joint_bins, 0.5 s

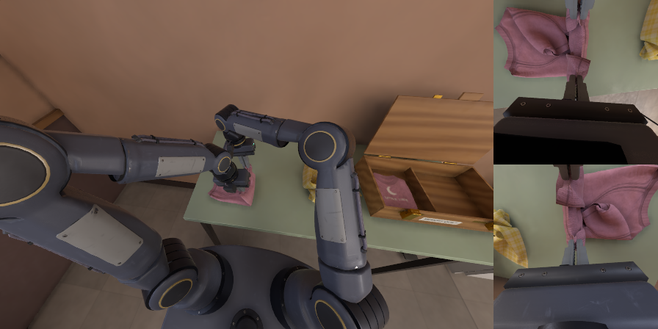R joints -31 60 20 64 -38 90 -123, 465 79 112, -6 -27 -96, -2 96 -27, 4. L joints -37 11 -16 128 -10 33 27, 353 80 113, 20 -26 -94, -5 -96 26, 2. Torso joints 424. Base. Camera 47 12 651, 61 9 -79, 15 -99 0

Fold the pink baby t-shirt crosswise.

102 176 120 70 121 155 127 1 199 126 134 143 195 106 6 2 128 128 128 128
